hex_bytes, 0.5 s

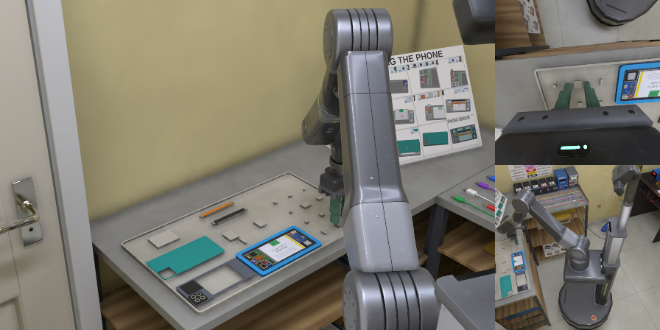R 225 831 1270, 0 100 0, -77 0 -64, 25. Base. Camera 866, 1 48 88, 100 -1 0

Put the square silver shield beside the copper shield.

7F77F5863800800800C5C800800800
